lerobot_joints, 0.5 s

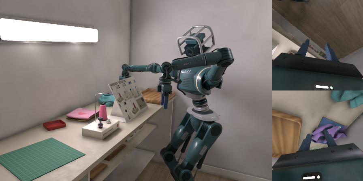R joints 85 77 -83 86 -106 96 -76, 431 -558 123, -3 -27 -96, 99 -11 0, 46. L joints -25 128 21 102 123 -76 14, 426 365 218, 0 0 -100, 17 98 0, 54. Torso joints 391. Base. Camera 911 1445 553, -28 -94 -21, -96 28 3
{"right_j1.pos": 85.2, "right_j2.pos": 77.1, "right_j3.pos": -83.0, "right_j4.pos": 85.6, "right_j5.pos": -106.3, "right_j6.pos": 96.3, "right_j7.pos": -76.2, "right_grip.pos": 42, "left_j1.pos": -24.8, "left_j2.pos": 128.5, "left_j3.pos": 21.5, "left_j4.pos": 102.2, "left_j5.pos": 122.9, "left_j6.pos": -75.6, "left_j7.pos": 13.6, "left_grip.pos": 49, "t1.pos": 391.4, "forward.pos": 0.0, "left.pos": 0.0, "turn_left.pos": 0.0}

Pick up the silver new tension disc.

{"right_j1.pos": 84.4, "right_j2.pos": 68.8, "right_j3.pos": -85.2, "right_j4.pos": 70.9, "right_j5.pos": -109.0, "right_j6.pos": 94.9, "right_j7.pos": -71.5, "right_grip.pos": 42, "left_j1.pos": -25.1, "left_j2.pos": 128.4, "left_j3.pos": 21.3, "left_j4.pos": 102.4, "left_j5.pos": 122.6, "left_j6.pos": -75.2, "left_j7.pos": 13.7, "left_grip.pos": 49, "t1.pos": 394.8, "forward.pos": 0.0, "left.pos": -0.1, "turn_left.pos": 0.0}
